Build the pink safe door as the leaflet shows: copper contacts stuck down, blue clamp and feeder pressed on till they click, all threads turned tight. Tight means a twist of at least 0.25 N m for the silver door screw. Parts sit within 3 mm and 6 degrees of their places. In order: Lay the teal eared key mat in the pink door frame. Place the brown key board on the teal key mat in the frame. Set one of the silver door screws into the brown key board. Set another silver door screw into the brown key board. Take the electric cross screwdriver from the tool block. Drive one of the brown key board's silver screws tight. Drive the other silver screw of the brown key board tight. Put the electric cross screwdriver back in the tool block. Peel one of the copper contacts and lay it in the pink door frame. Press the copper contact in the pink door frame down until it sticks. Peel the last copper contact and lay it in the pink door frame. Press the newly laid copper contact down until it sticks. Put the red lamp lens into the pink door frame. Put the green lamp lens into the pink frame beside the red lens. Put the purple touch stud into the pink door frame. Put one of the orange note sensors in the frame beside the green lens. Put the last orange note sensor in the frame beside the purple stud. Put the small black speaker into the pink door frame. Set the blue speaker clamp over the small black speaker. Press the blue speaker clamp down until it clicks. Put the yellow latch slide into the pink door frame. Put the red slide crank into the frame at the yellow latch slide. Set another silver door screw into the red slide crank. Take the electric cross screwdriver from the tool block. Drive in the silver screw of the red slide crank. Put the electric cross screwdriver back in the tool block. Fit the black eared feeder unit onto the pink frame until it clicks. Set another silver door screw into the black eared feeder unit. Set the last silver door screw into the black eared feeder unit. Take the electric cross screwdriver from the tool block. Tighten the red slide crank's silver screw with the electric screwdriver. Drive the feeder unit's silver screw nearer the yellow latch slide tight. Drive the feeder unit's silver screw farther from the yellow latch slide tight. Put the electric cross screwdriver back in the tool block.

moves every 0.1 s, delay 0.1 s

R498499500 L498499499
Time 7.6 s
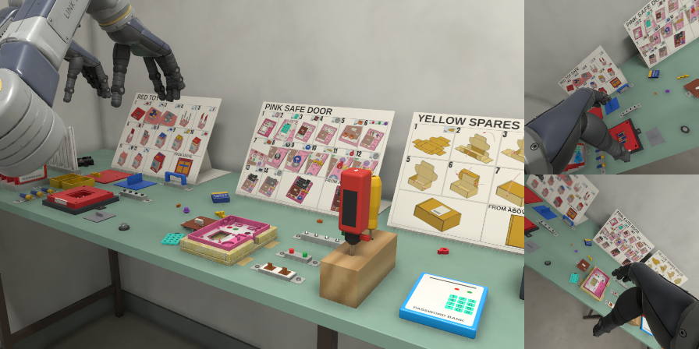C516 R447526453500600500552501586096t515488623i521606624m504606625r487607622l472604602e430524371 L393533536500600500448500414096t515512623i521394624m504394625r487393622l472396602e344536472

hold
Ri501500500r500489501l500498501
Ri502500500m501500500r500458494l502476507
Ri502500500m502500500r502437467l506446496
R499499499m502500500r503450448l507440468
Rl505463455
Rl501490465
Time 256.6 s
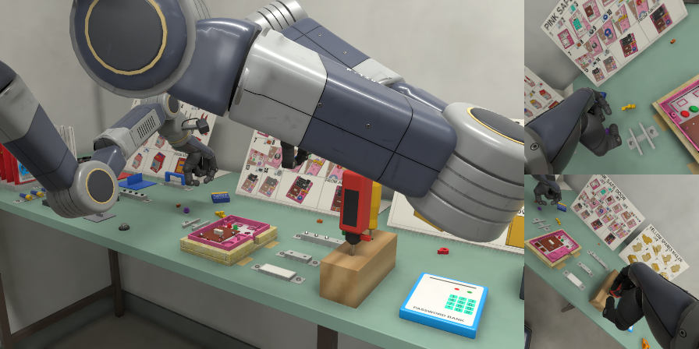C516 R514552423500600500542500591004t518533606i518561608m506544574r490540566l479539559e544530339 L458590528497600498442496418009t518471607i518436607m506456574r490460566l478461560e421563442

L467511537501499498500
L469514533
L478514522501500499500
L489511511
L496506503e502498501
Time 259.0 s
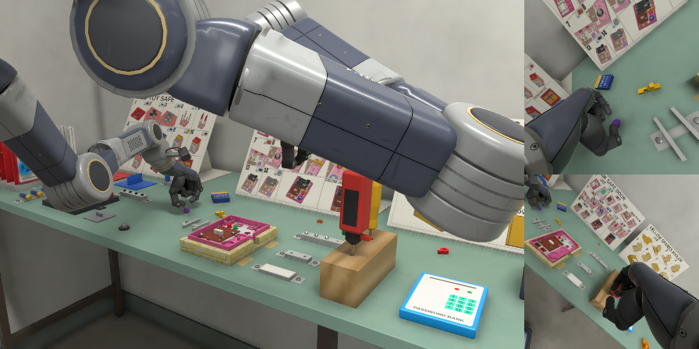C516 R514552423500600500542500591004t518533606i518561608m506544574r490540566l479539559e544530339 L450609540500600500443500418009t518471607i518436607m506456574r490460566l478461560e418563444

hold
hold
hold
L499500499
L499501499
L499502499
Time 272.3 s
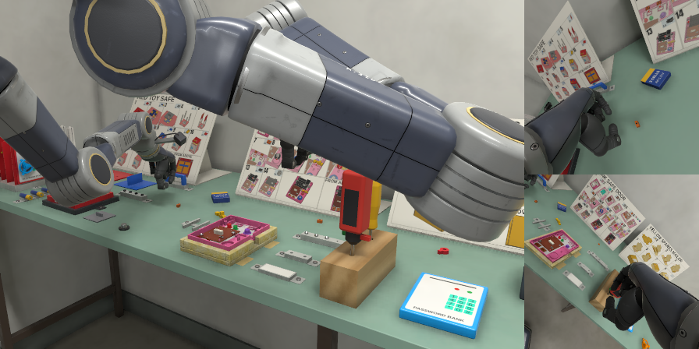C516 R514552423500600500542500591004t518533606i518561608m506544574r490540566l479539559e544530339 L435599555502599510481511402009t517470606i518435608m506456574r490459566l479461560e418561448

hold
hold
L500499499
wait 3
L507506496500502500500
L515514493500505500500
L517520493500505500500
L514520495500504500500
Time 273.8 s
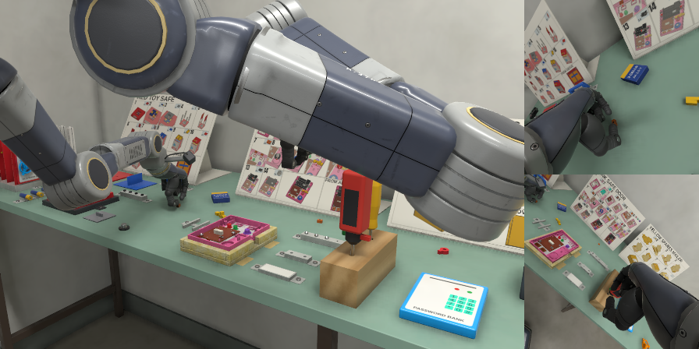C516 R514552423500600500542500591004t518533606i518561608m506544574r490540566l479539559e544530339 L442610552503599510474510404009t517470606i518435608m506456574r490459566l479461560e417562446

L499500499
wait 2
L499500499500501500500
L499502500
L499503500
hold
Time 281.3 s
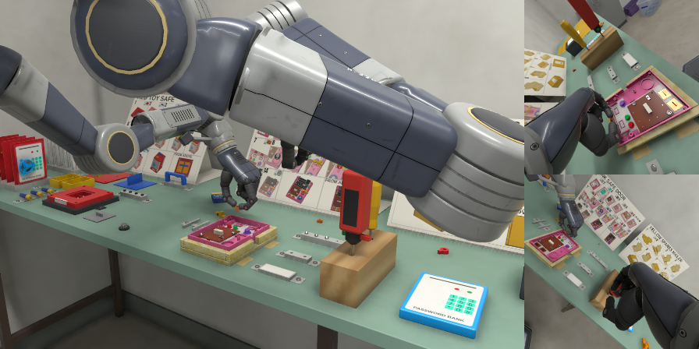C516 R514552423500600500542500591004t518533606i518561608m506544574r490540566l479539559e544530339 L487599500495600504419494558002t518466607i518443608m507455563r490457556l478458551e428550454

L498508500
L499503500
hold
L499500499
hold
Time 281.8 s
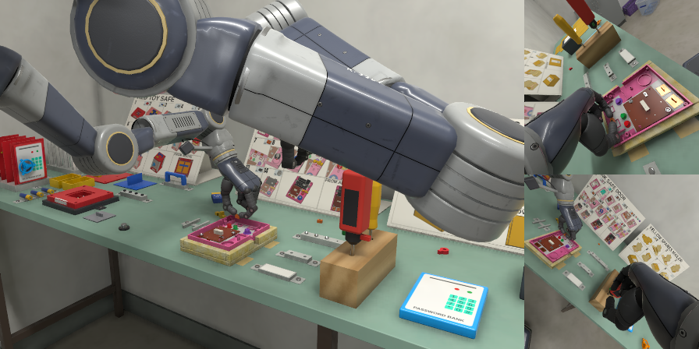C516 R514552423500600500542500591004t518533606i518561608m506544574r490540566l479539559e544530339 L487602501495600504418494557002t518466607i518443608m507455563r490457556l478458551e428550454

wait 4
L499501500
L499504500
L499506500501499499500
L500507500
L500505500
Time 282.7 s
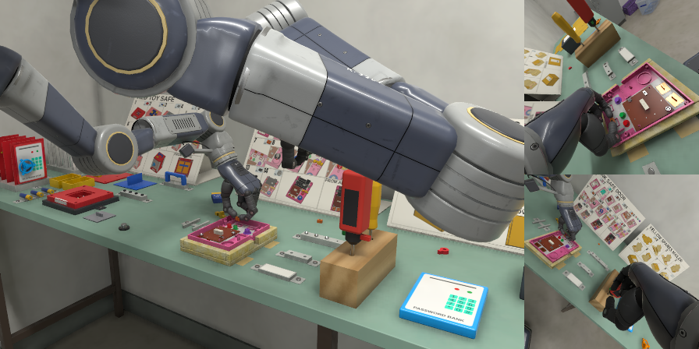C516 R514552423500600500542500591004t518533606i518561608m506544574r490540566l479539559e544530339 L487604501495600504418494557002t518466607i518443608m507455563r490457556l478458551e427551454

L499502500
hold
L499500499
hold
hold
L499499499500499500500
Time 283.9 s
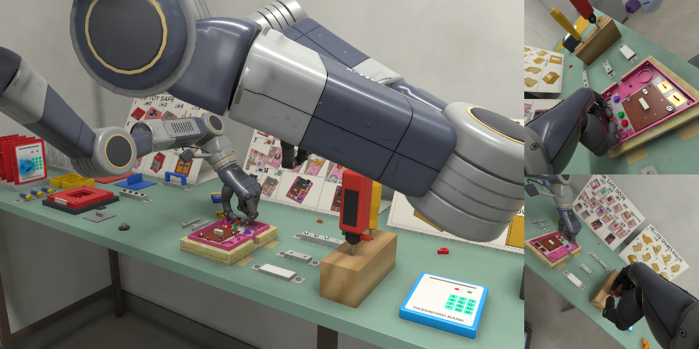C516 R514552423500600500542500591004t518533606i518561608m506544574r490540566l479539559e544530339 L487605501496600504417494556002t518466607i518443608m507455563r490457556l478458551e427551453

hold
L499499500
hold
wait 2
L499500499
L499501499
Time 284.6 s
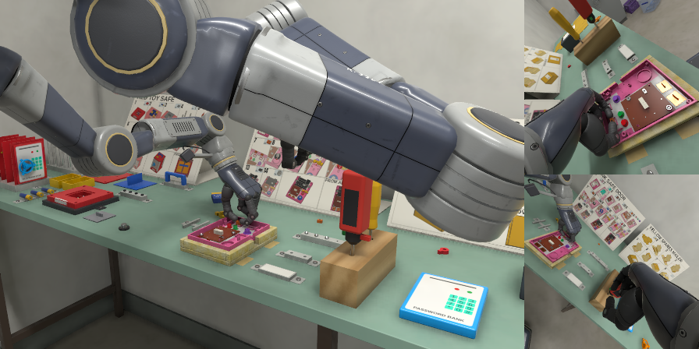C516 R514552423500600500542500591004t518533606i518561608m506544574r490540566l479539559e544530339 L487605501495600504418494556002t518466607i518443608m507455563r490457556l478458551e427551454

L499502499500500499500
hold
L498500499
hold
hold
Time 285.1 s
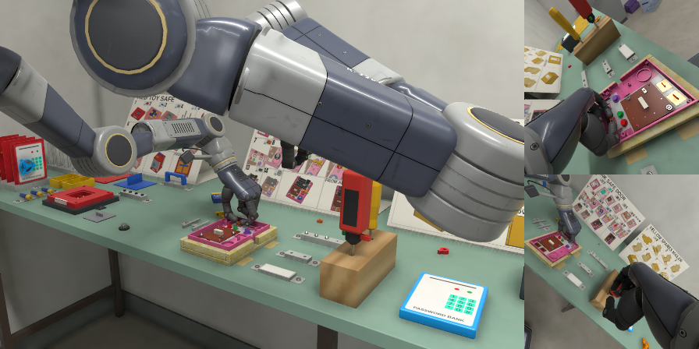C516 R514552423500600500542500591004t518533606i518561608m506544574r490540566l479539559e544530339 L487606501496600504417494556002t517466607i518443608m507455563r490457556l478458551e427551454

hold
hold
Lt500497498i501503498
Lt501500500i500501500
Lt500502500i500498500
Lt500503500
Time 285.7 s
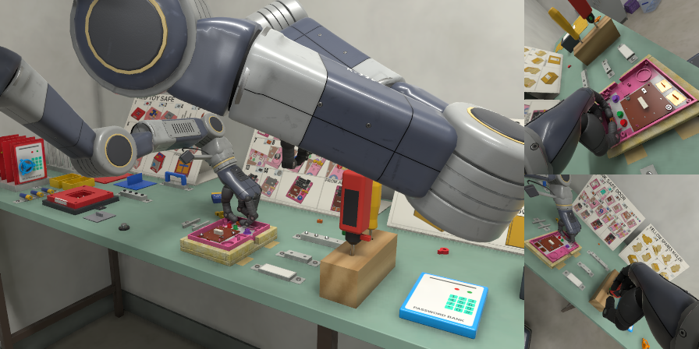C516 R514552423500600500542500591004t518533606i518561608m506544574r490540566l479539559e544530339 L487606501496600504418494556002t518466606i518443608m507455563r490457556l478458551e427551454

hold
hold
hold
hold
hold
Lt500502501
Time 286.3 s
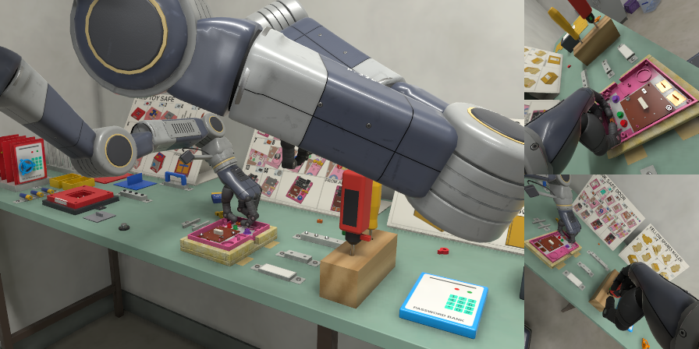C516 R514552423500600500542500591004t518533606i518561608m506544574r490540566l479539559e544530339 L487606501496600504418494556005t517468606i518441608m507455563r490457556l478458551e427551454

hold
hold
L498498500t500502501
L498495500
L499491500
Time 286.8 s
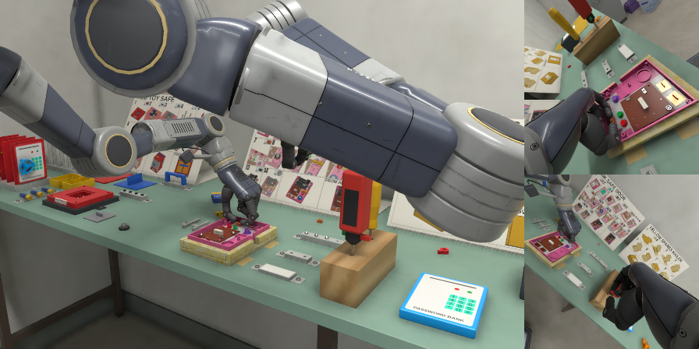C516 R514552423500600500542500591004t518533606i518561608m506544574r490540566l479539559e544530339 L487605501496600504418494556006t517470607i518441608m507455563r490457556l478458551e427551454

L499486499t500498500i499498500m500501505r500502504l500502504
L499479499m500502507l500501503
L499480499i500499500m500501509r500502507l501502505
L500486499r500501504
L499492499t500499500m500500502r500500504l500500502
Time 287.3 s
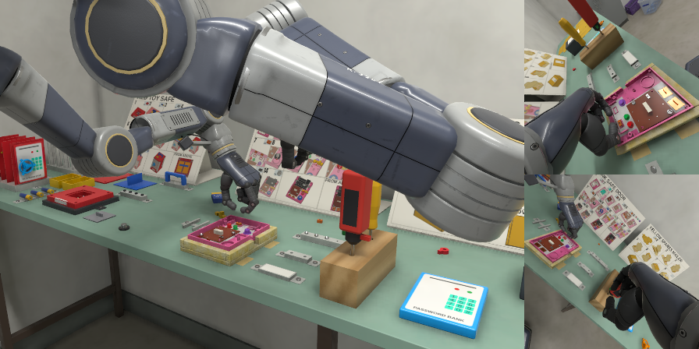C516 R514552423500600500542500591004t518533606i518561608m506544574r490540566l479539559e544530339 L487597501496600504418494556005t517468607i518439608m507457572r490459563l479461556e428551453

Lm500500502r500500502l500500502
Lr500500502l501501502
Lr500500502l501501503
hold
Lm500499501r500501501
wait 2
L495494498500495500500
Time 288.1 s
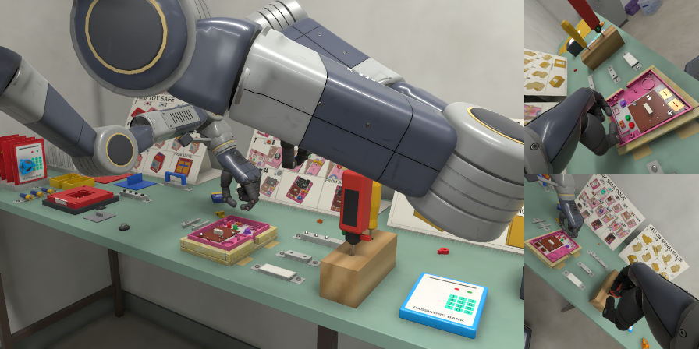C516 R514552423500600500542500591004t518533606i518561608m506544574r490540566l479539559e544530339 L487596501496600504418494556004t517467607i518439608m507456574r490460566l479461560e428551453

L490489497500490499500
L483488495500486499500
L478490493500483499500
L475493492500482499500
L474495492499482500500
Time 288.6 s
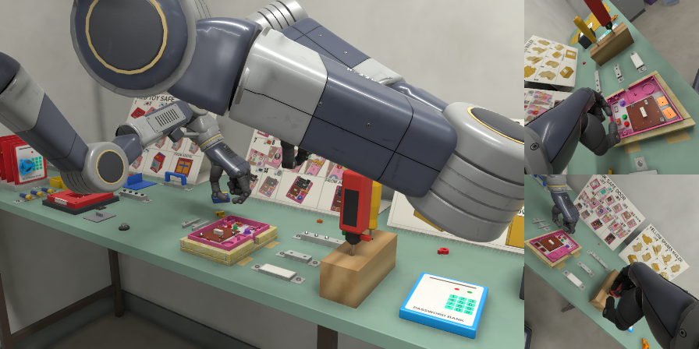C516 R514552423500600500542500591004t518533606i518561608m506544574r490540566l479539559e544530339 L479591498497600504407496535004t517467607i518439608m507456574r490460566l479461560e422561444

L473495492499482500500
L473495492500482499500
L473495492500482499500e488514478
L473495492499482499500
L473496492499482500500
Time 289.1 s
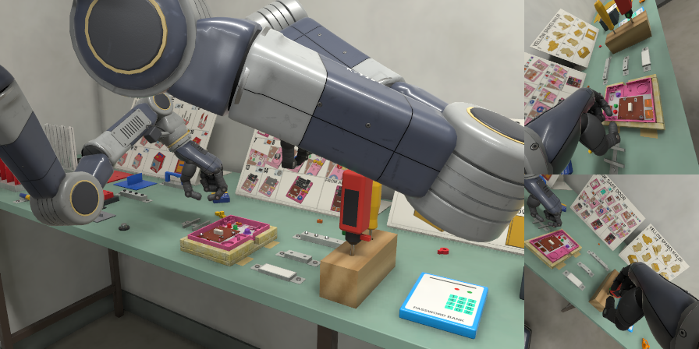C516 R514552423500600500542500591004t518533606i518561608m506544574r490540566l479539559e544530339 L464588494498600502400498498004t517467607i518439608m507456574r490460566l479461560e414570432

L473496492500482500500
L473496492500482499500
L474495492500482499500
L474495492500482499500
L473496492499482499500
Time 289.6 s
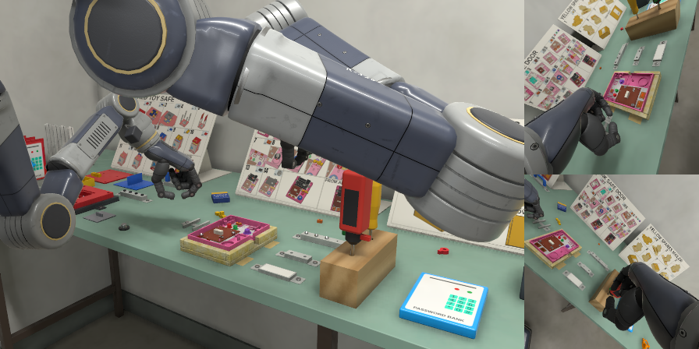C516 R514552423500600500542500591004t518533606i518561608m506544574r490540566l479539559e544530339 L449586490499600501407500464004t517467607i518439608m507456574r490460566l479461560e404575421

L473496492499482500500
L473495492500482500500
L474495492500482499500
L475496492500483499500
L481497494500487500500
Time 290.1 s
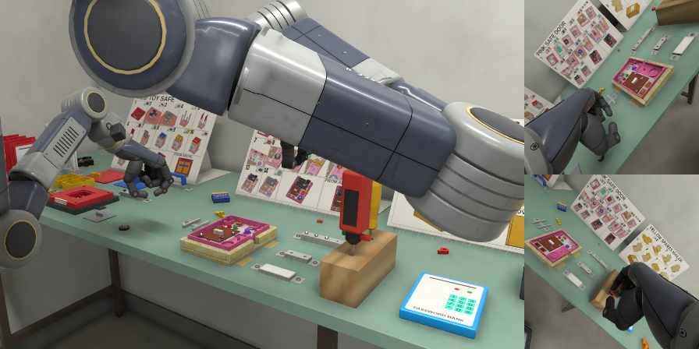C516 R514552423500600500542500591004t518533606i518561608m506544574r490540566l479539559e544530339 L435584486500600500424501435004t517467607i518439608m507456574r490460566l479461560e394577412

L488498497500492500500
L495499498
L498500499
hold
hold
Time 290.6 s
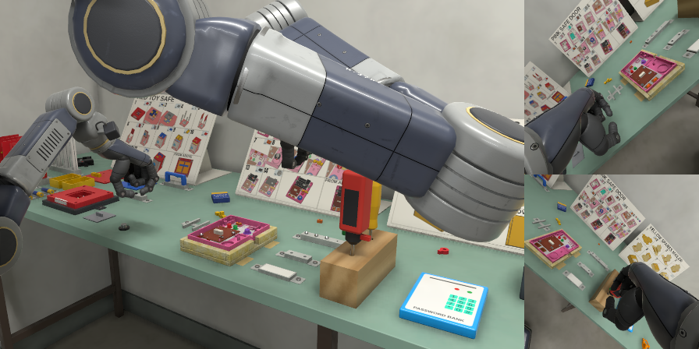C516 R514552423500600500542500591004t518533606i518561608m506544574r490540566l479539559e544530339 L432583485500600500429501429004t517467607i518439608m507456574r490460566l479461560e392577410

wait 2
B500500497
B501500489
B503501477
B505501464
B506501453
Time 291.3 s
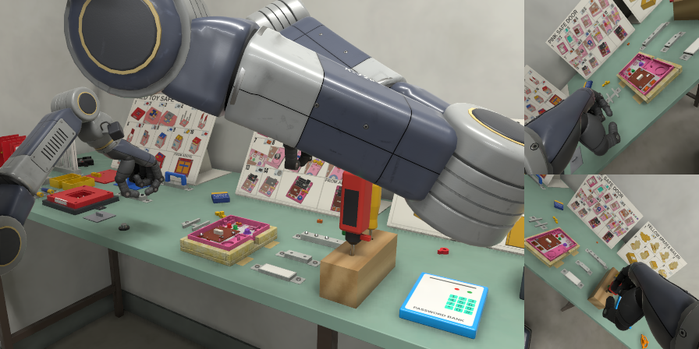C516 R518552418500600500548500588004t518533606i518561608m506544574r490540566l479539559e543530332 L441583485500600500425501434004t517467607i518439608m507456574r490460566l479461560e395577413

B507501444
B508501436
B509501430
B510501426
B510502424
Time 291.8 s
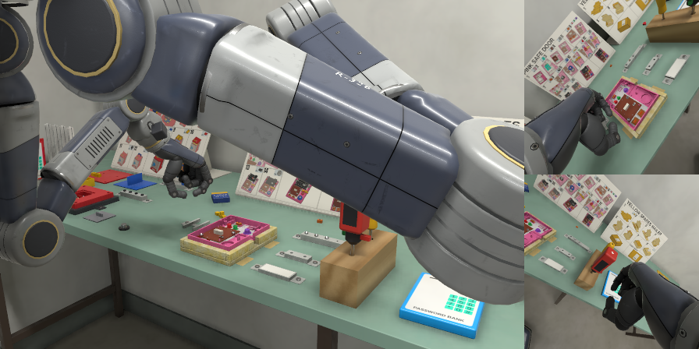C516 R531552396500600500568500573004t518533606i518561608m506544574r490540566l479539559e533530307 L472583480500600500411500455004t517467607i518439608m507456574r490460566l479461560e410577421

B509502424
B509501426
B509501430
B508501437
B507501445
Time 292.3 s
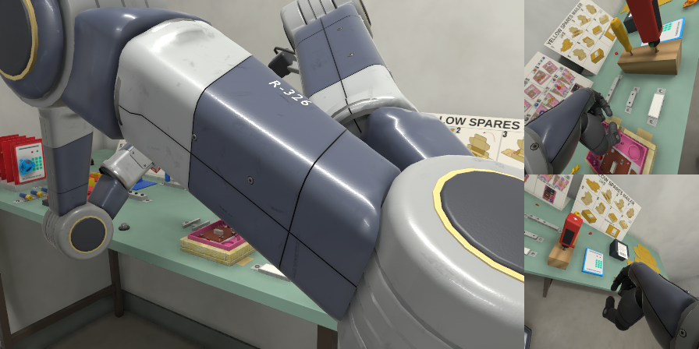C516 R538552372500600500584500554004t518533606i518561608m506544574r490540566l479539559e516530283 L501583468500600500402500478004t517467607i518439608m507456574r490460566l479461560e428577427

B506501454
B505501465
B503501477
B501500490
hold
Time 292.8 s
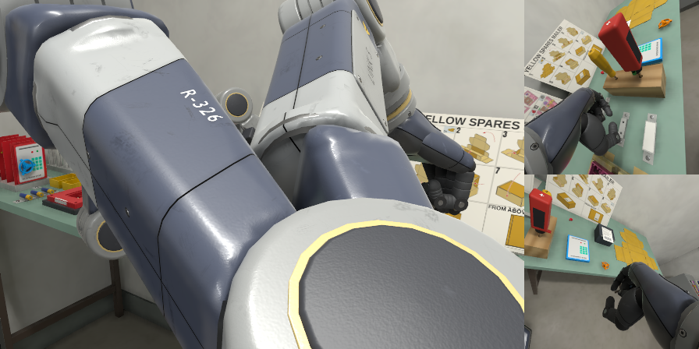C516 R539552358500600500591500542004t518533606i518561608m506544574r490540566l479539559e507530275 L516583458500600500400500492004t517467607i518439608m507456574r490460566l479461560e436577427

hold
hold
hold
L503501512500502499500t500504500i499496500
L508503525500504499500
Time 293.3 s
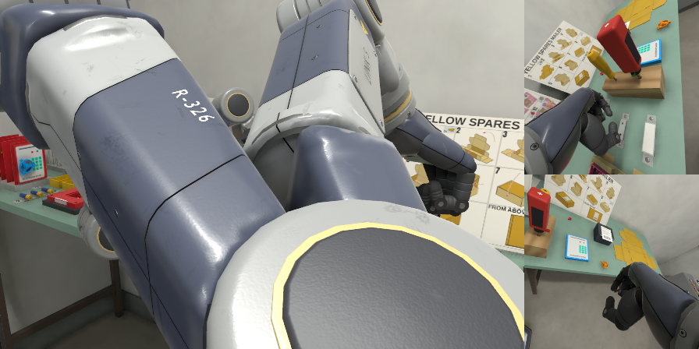C516 R539552359500600500591500542004t518533606i518561608m506544574r490540566l479539559e507530275 L516583459501600500400501492004t517467607i518439608m507456574r490460566l479461560e438577427

L512505536500506499500
L514506543500508498500
L515506546500508498500
L515505546500508498500
L514505546500508498500
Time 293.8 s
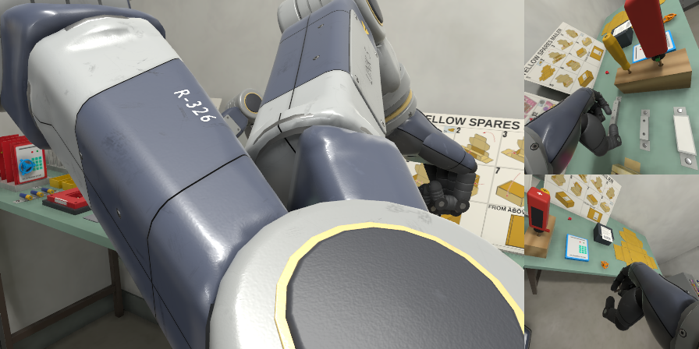C516 R539552359500600500591500542004t518533606i518561608m506544574r490540566l479539559e507530275 L525587483503600499400503507010t517471607i517435608m507456575r490460566l479461560e459573434

L514505546500508497500
L515506546500508497500
L515506546501508498500
L515505546501508498500
L515506545500508498500
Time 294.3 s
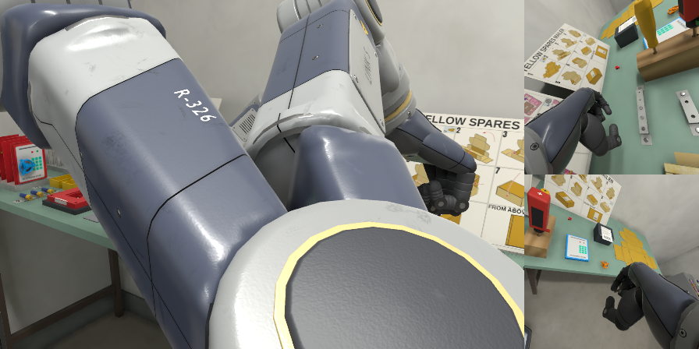C516 R539552359500600500591500542004t518533606i518561608m506544574r490540566l479539559e507530275 L533590506507600498402507521010t517471607i517435608m507456575r490460566l479461560e475562453

L513511541500508498500
L512516537501507498500
L509515526501505498500
L504512514501503498500
L501508505501502499500
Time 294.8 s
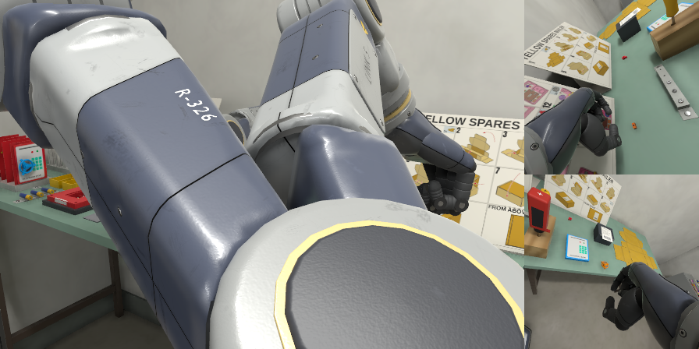C516 R539552359500600500591500542004t518533606i518561608m506544574r490540566l479539559e507530275 L540597525509599496406510534010t517471607i517435608m507456575r490460566l479461560e478548472

L500502501
hold
hold
hold
hold
hold
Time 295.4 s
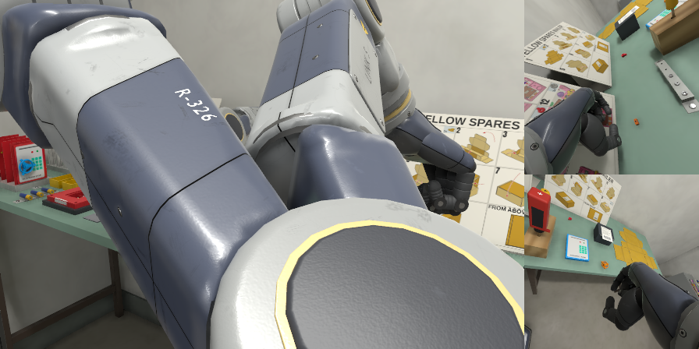C516 R539552359500600500591500542004t518533606i518561608m506544574r490540566l479539559e507530275 L540598526510599497407510535010t517471607i517435608m507456575r490460566l479461560e478547472

L500500498
hold
hold
hold
L496506492500503500500
L493514484500506500500
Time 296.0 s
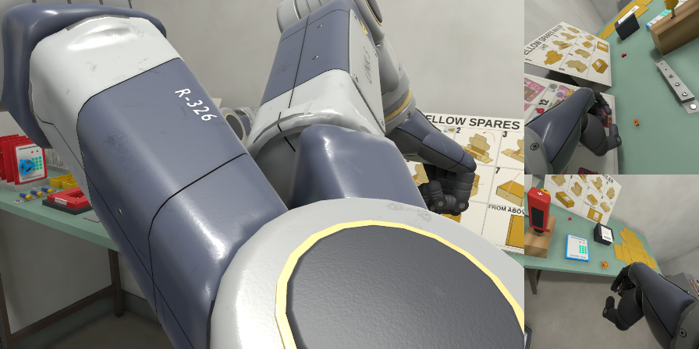C516 R539552359500600500591500542004t518533606i518561608m506544574r490540566l479539559e507530275 L540600524510599496407510536010t517471607i517435608m507456575r490460566l479461560e477548472

L493519482499507500500
L494519486500506500500
L496517492
L498513496
L499508499
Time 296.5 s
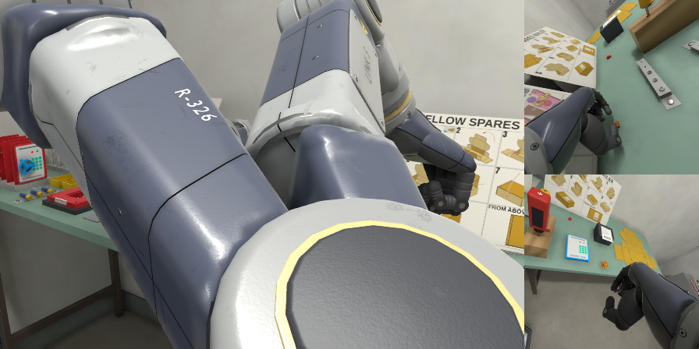C516 R539552359500600500591500542004t518533606i518561608m506544574r490540566l479539559e507530275 L538609518509599495411510544010t517471607i517435608m507456575r490460566l479461560e476552469

L499504500
hold
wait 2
L499500499
L499502499
L499503499500501499500
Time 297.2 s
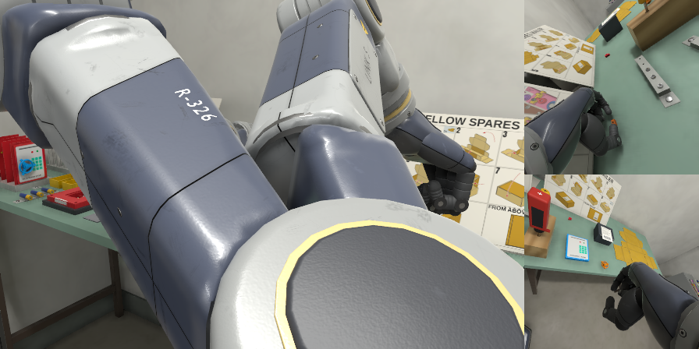C516 R539552359500600500591500542004t518533606i518561608m506544574r490540566l479539559e507530275 L537611518509599495411510544010t517471607i517435608m507456575r490460566l479461560e475551470

hold
L500500499
hold
hold
L499499500
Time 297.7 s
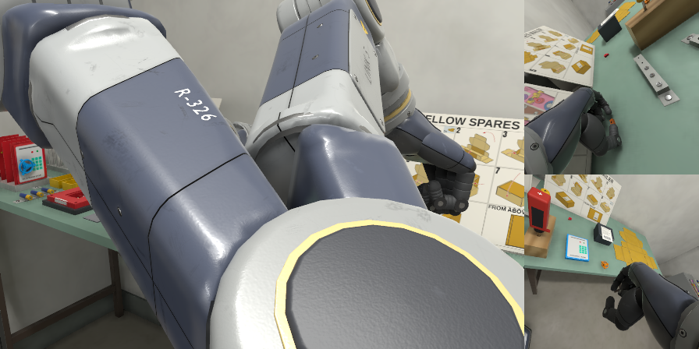C516 R539552359500600500591500542004t518533606i518561608m506544574r490540566l479539559e507530275 L538612518510599495411511544010t517471607i517435608m507456575r490460566l479461560e475551470

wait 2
Lt500495500i501505500
L499499499i501506500
Li501506500
Li500506500
Lt500499500i500506500
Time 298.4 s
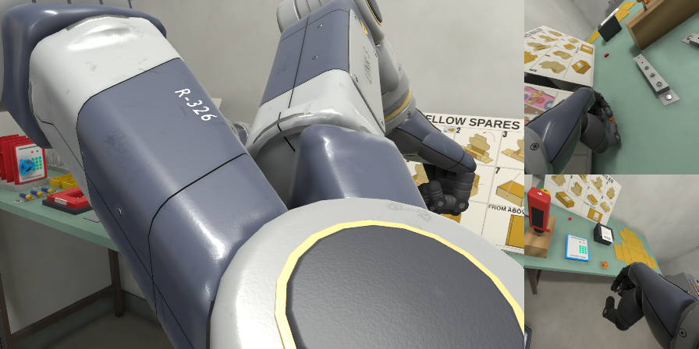C516 R539552359500600500591500542004t518533606i518561608m506544574r490540566l479539559e507530275 L538612518510599495411511544002t517466607i518442609m507456575r490460566l479461560e475551470

Lt500502499i500501499
Lt501499497i501503497m500500498r500499499l500499499
Lt501496497i501503497m500500497r500500497l500500497
Li501504498m500500497
Lt500494497i501506497m500500497r500500497l501500497
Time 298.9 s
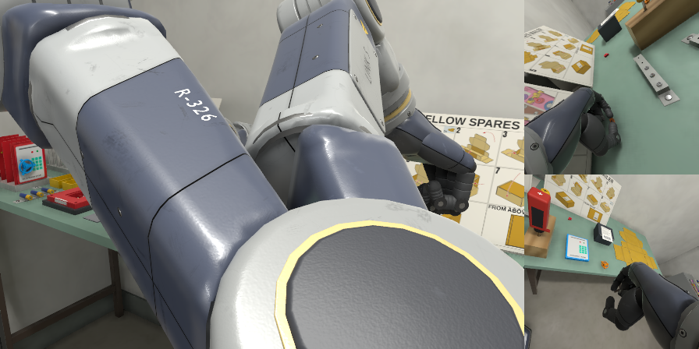C516 R539552359500600500591500542004t518533606i518561608m506544574r490540566l479539559e507530275 L538612518510599495411511544002t518467606i519443608m507456572r490460564l479461558e475551470

Lt500494497i501507497m500500497r500500497
Lm500500497r500500497l501499498
Li501508496m500500497r500500497l500500498
R499501498
R497507491 Lm500500497r500499497l500500498
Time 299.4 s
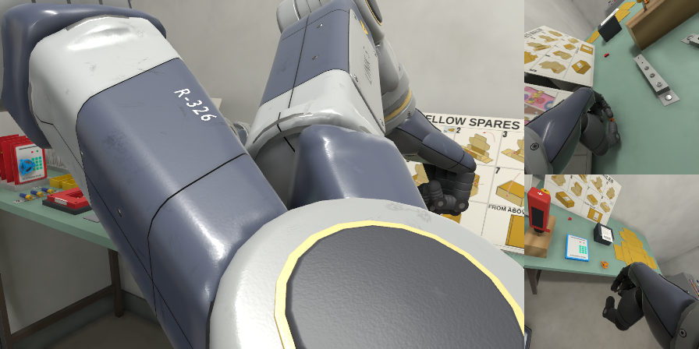C516 R539552359500600500591500542004t518533606i518561608m506544574r490540566l479539559e507530274 L538612518510599495411511544002t518466606i518443608m507456568r490460560l479461554e475551470

R495514483 L499499499
R493521475 L499498499m500500497l500499498
R492526469 L499498499r499499499
R492528466e438512481 L499496499
R491528467e437506485 L499493499m500499499r499499499l500499499
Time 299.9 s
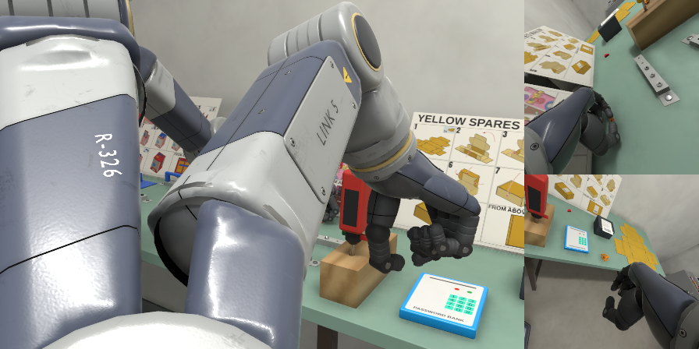C516 R536564345500600500591500542004t518533606i518561608m506544574r490540566l479539559e482538265 L538611518510599495411511544002t518467607i518443608m507456564r490459557l479460552e475551470

R492529467e439502490 L499489499
R492529467e443495493 L499484500
R493526469e457476487 L499476500r500499499l500499500
R493524471e479445478 L500470500
R494520477e495441479 L500462500
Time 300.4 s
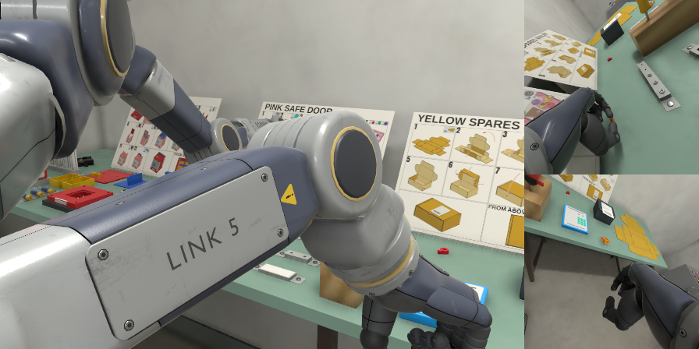C516 R532579328500600500591500542004t518533606i518561608m506544574r490540566l479539559e456527258 L537601518510599495411511544002t518467607i518443608m507455563r490458556l478458551e477552468

R496513484e501458488 L500454500
R498506492e502479495 L499459500
R498502497e501492498 L499472500
L499486500
R499499500 L499495500
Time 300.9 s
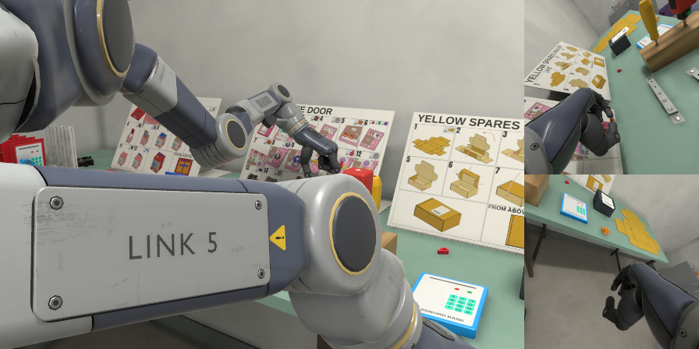C516 R530583324500600500591500542004t518533606i518561608m506544574r490540566l479539559e456515255 L538583518510599496411511544002t518467607i518443608m507455563r490457556l478458551e479549468

hold
hold
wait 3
R499500499 L498499500
hold
L499500500
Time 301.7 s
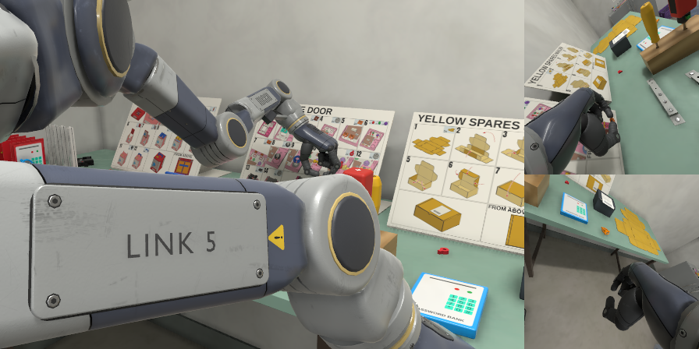C516 R530583324500600500591500542004t518533606i518561608m506544574r490540566l479539559e456515254 L537583518510599495411511544002t518467607i518443608m507455563r490457556l478458551e479549469

L499500500
hold
hold
B500500507
B500500518
B501500531
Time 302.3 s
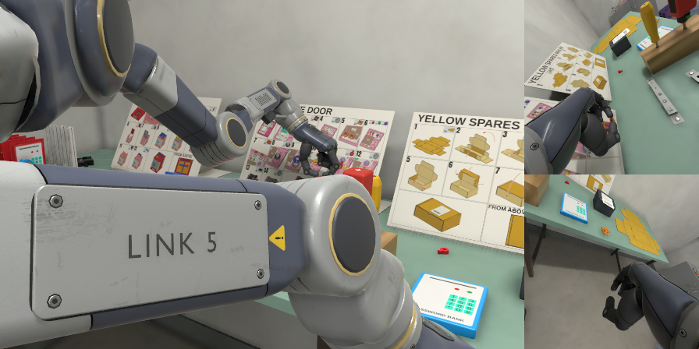C516 R531583325500600500590500543004t518533606i518561608m506544574r490540566l479539559e459515255 L535583520510599495410511543002t518467607i518443608m507455563r490457556l478458551e477549470

B501500542
B501500552
B501499561
B501499568
B501500573
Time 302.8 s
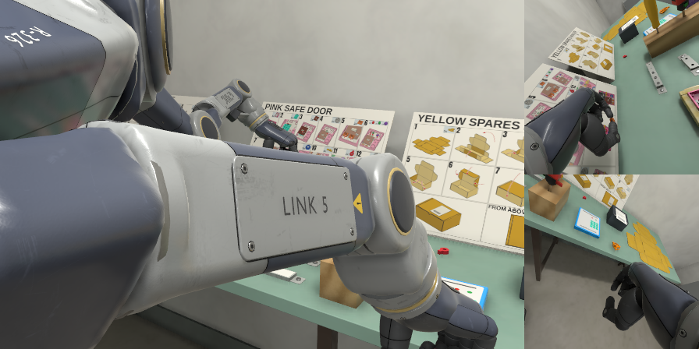C516 R540583348500600500579500562004t518533606i518561608m506544574r490540566l479539559e483515264 L502583539511599498403511523002t518467607i518443608m507455563r490457556l478458551e457549477

B501500575
B501499576
B502499575
B502500572
R500500499 B501500567
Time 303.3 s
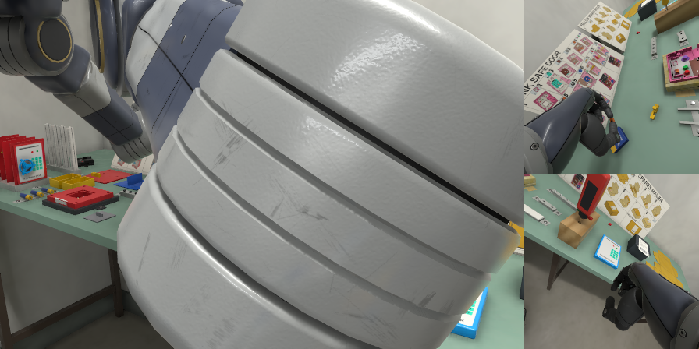C516 R544583377500600500560500580004t518533606i518561608m506544574r490540566l479539559e513515283 L458583552511599500401511497002t518467607i518443608m507455563r490457556l478458551e428549481

B501500560
B501500551
B501500541
B500500530
B500500518
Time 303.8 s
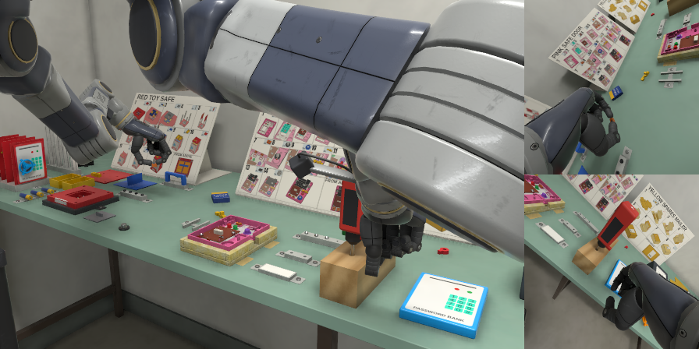C516 R541583400500600500544500590004t518533606i518561608m506544574r490540566l479539559e528515300 L423583554511599503403511478002t518467607i518443608m507455563r490457556l478458551e409549479

hold
hold
hold
hold
hold
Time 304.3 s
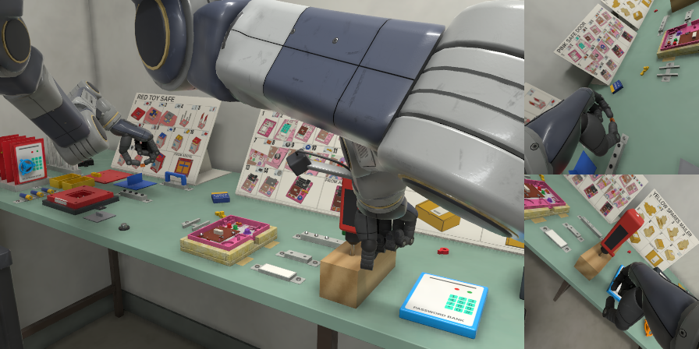C516 R541583402500600500542500591004t518533606i518561608m506544574r490540566l479539559e529515301 L419583554511599503404511476002t518467607i518443608m507455563r490457556l478458551e408549479

L500499499
L502500497500501500500
L507501493500503500500
L513501488500504500500
L520502483500506499500
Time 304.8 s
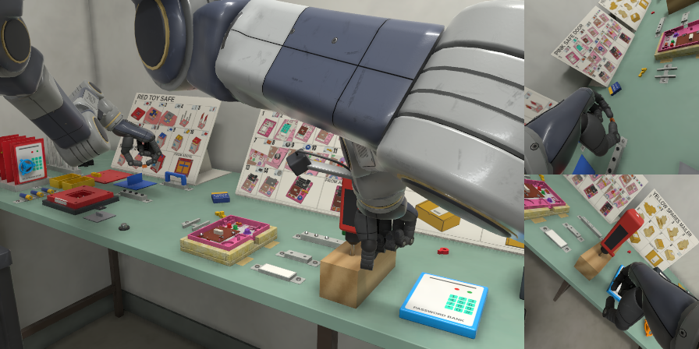C516 R541583402500600500542500591004t518533606i518561608m506544574r490540566l479539559e529515301 L422584552511599502403511479002t518467607i518443608m507455563r490457556l478458551e409550477

L526503479500509499500
L528504477500510500500
L529503477500510500500
L529503477500510499500
L529503476499510499500
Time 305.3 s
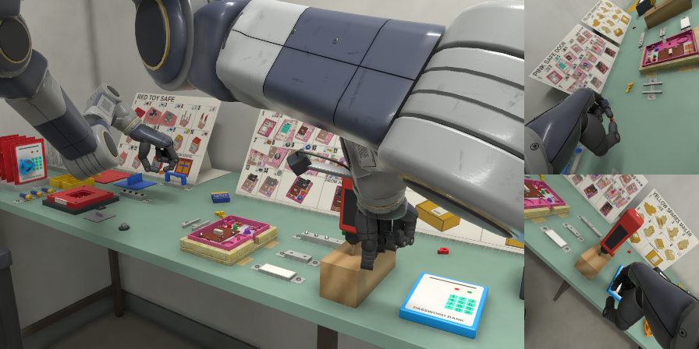C516 R541583402500600500542500591004t518533606i518561608m506544574r490540566l479539559e529515301 L438586540512599501401512497002t518467607i518443608m507455563r490457556l478458551e416556470

L529504476499510499500
L529504476500509499500
L530503476500510500500
L530503476500510500500
L529504477500510499500
